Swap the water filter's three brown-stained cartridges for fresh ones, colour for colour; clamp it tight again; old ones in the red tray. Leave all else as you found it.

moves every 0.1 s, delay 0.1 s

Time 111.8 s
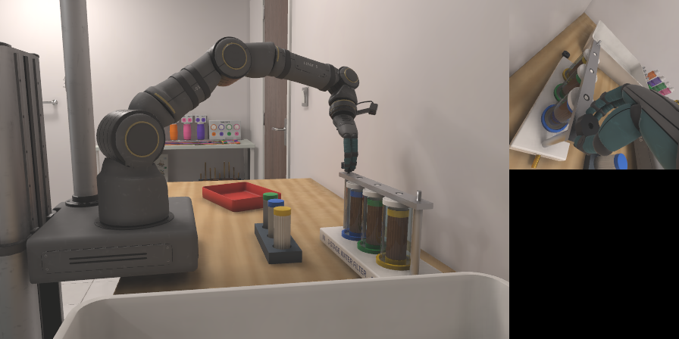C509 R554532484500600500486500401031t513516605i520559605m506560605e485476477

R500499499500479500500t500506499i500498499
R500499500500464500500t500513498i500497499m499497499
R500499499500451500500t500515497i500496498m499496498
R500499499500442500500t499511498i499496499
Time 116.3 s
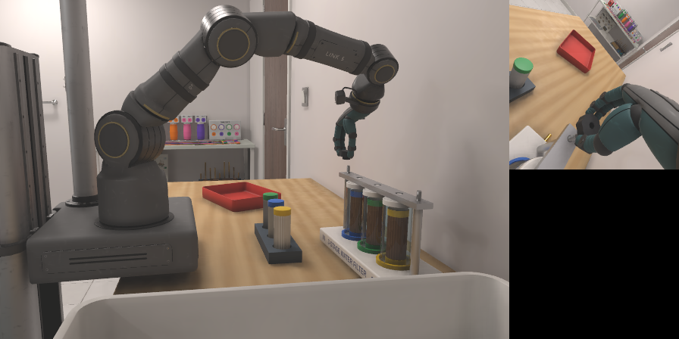C509 R552526487500600500480500598028t513518604i520558605m506559605e489469436

R477531535500515500500
R474536539501517500500t501511498m499494499
R474539540501518500500t501513497i499494499m499494498
R475542538500517500500t501514497i499493499m499493498
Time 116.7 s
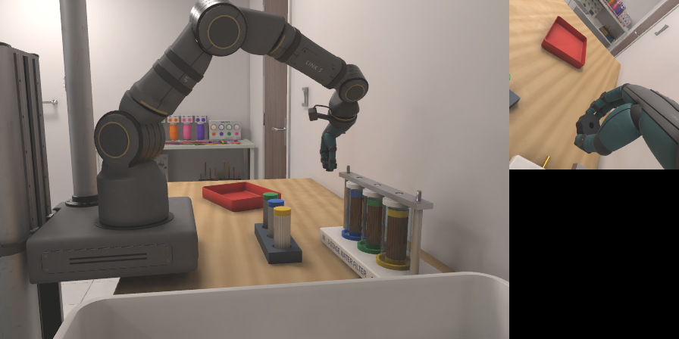C509 R545536500500600500498500600028t513518604i520558605m505559605e484464438

R479547532500515500500t501515497
R483552525500512499500m500493498
R490556516
R494558508500504500500
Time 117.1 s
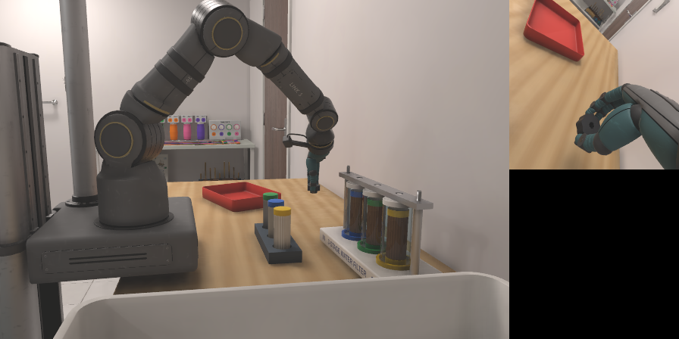C509 R537553511500600500515500599027t514519604i520558605m505559605e484464442

R498553503
R499544501
R500531500
R500520499t500512497i499494498
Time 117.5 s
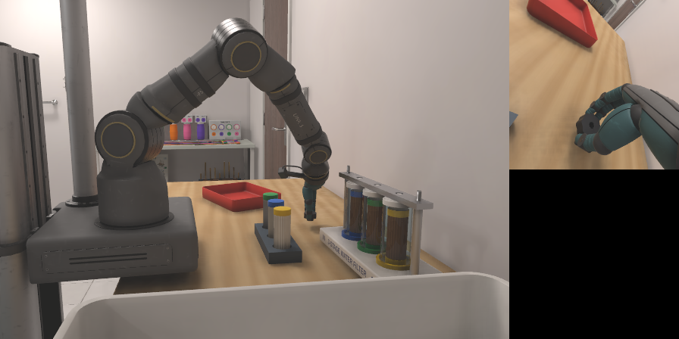C509 R537571512500600500517500599027t514519604i520558605m505559605e493473443

Rt500509498i499495499m500495498
R500503499
Rt500510498
hold
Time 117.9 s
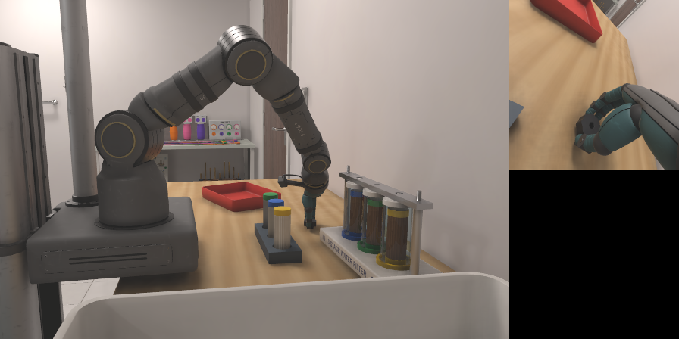C509 R537575512500600500517500599028t513518604i520558605m505559605e495476443

hold
Rt500505499i500498499m500497499
R501499500500499500500t501500500i500499500m500499500
Rt500499500i500501500m500501500
Rt500499500i500502500m500502500
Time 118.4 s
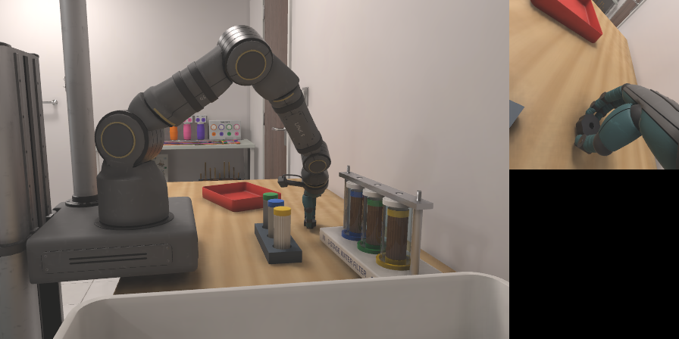C509 R537575512500600500517500599029t513517604i520558605m505559605e495476443

R500494499t500498500i500503500m500503500
R500485499t500497500i500503500m500503500
R500470499t500492500i500509500m500508500
R500457499t500491500i500511500m500511500
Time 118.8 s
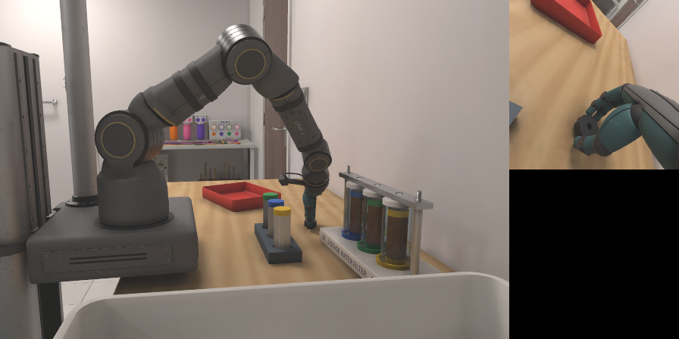C509 R537573512500600500516500599035t513515604i520561605m505562605e495475443

R500445499i500509500
R500438499t499496500
R503435497500502500500
R507436492500505500500i500501500
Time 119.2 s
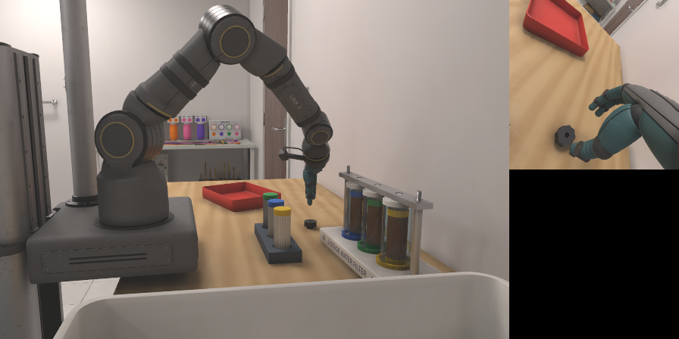C509 R537556512500600500516500599053t513506605i520572605m505572605e486466443

R514443484500510500500
R522452476500515500500
R528465469500520500500
R530476467501522501500
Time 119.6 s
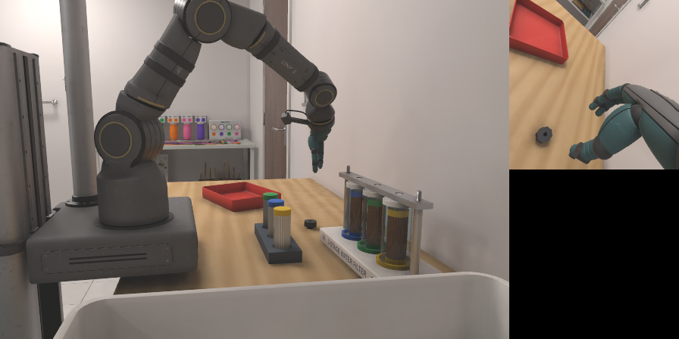C509 R541535508501600500526500596055t512505605i520573605m505573605e476458443

R530486465501522500500
R529491465500522500500
R526493464500522500500
R523493463500523500500
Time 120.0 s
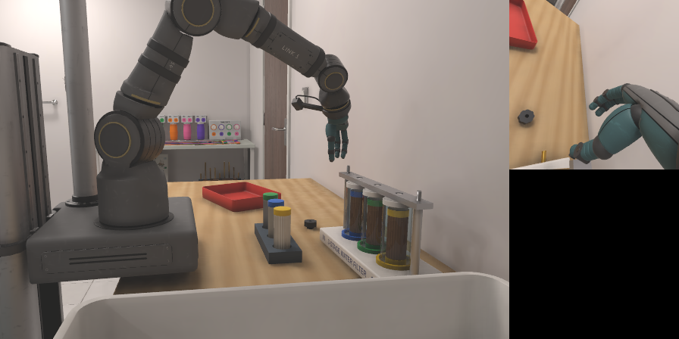C509 R551529496500600501551500586055t512505605i520573605m505573605e473456442

R520493461500523500500
R517493460499522500500
R513493458499522500500
R510493457500522500500
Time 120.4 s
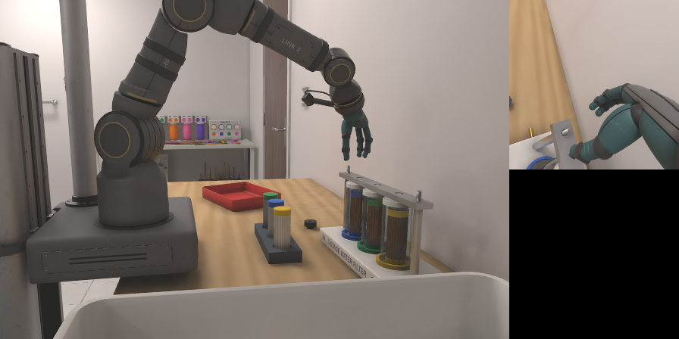C509 R558526483500600501572500569055t512505605i520573605m505573605e470455442

R506493456500523500500
R504494455500522500500
R502493455499522500500
R501494455500522500500
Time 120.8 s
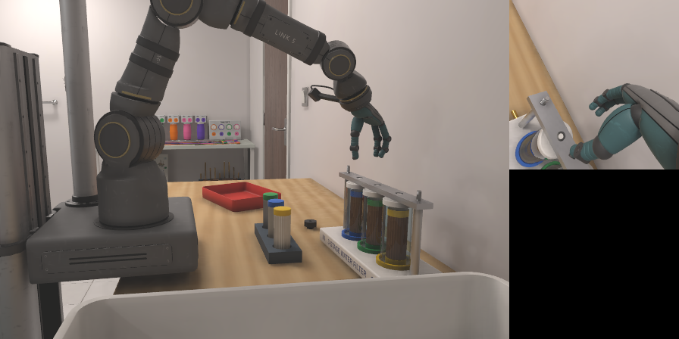C509 R561524467500600501588500547055t512505605i520573605m505573605e466453442

R501496460500520500500
R501499467500516500500
R501505478499510500500
R501510488499506500500
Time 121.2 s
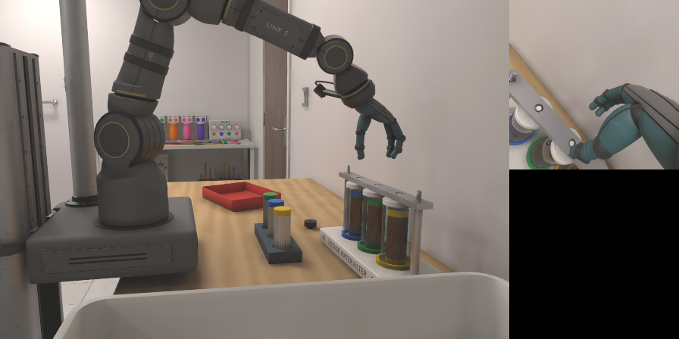C509 R561523453500600501597500524055t512505605i520573605m505573605e462451442

R501509495
hold
hold
hold
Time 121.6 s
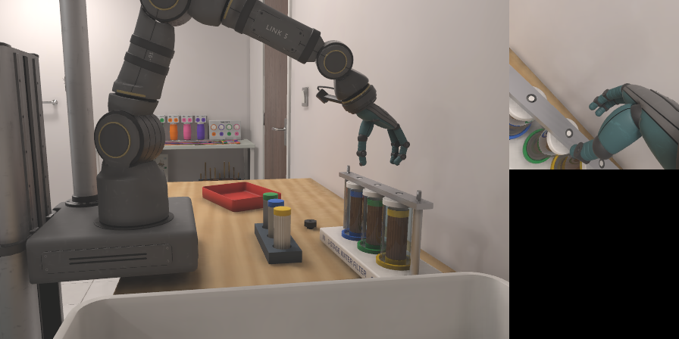C509 R561525450500600500598500519055t512505605i520573605m505573605e462452442

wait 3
R500500500
hold
hold
R501505500t500505500i500495500m500495500
R501512500
R501523501t500505500i500495500m500495500
R501529501t500504500i500496500m500496500
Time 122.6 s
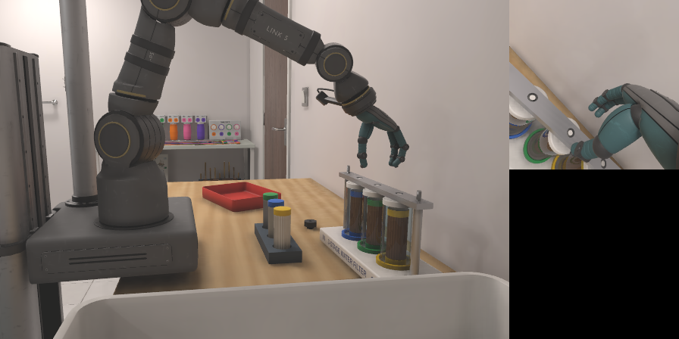C509 R561527450500600500598500519048t513508605i520569605m505569605e463452442

R501528501t500504500i500498500m500499500
R501521500t500501500m500499500
R500512500t500503500i500498500m500498500
Rt501509499i500495500m500495500
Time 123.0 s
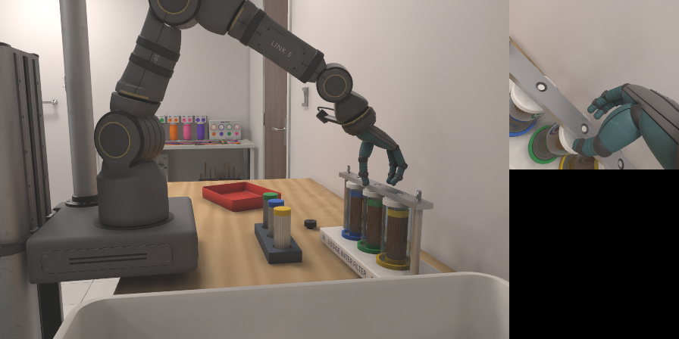C509 R562536451500600500598500519041t513512605i520566605m505567605e467453441

Rt500501500i500499500m500500501
Rt500498500i500501500m500501500
Rm500502500
Rt500502500i500497500m500497500
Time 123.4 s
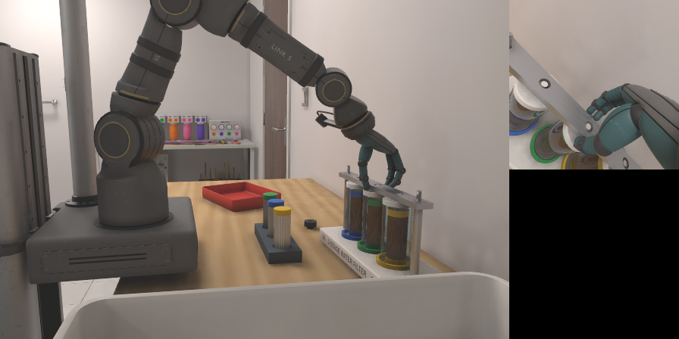C509 R561537451500600500598500519037t513515604i520564605m505564605e467453441

Rt500509500i500490500m500491500
Rt500512500i500488500m500489500
Rt500504499i500498499m500498499
Rt501505498i499501499
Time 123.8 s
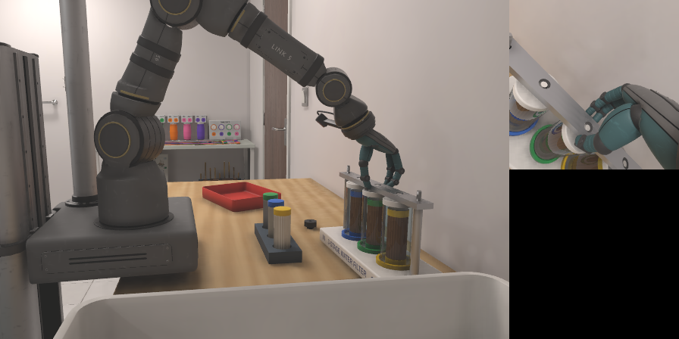C509 R561537451500600500598500519027t513518605i520558606m505558605e467453441

Rt501512498i499495499m500495499
R501499500t501512498i499493499m500493499
R501494500t501512498i500492499
R501488500t501513497m500493498
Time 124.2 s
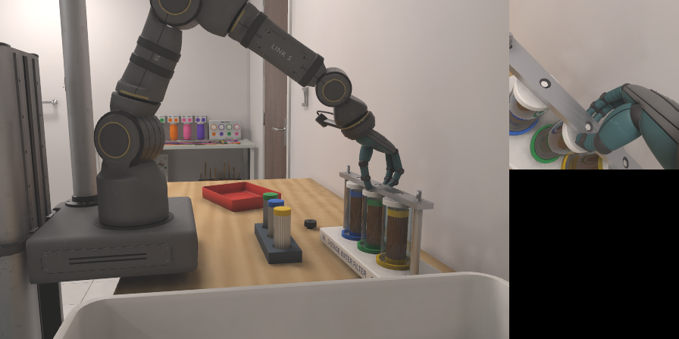C509 R561537451500600500598500519026t513520604i520558605m505558605e467453441

R501479499t501515496i499493498
R501472499t501516496i499492498m500492497
R500465499t501517496
R500461498t501518495m499491497
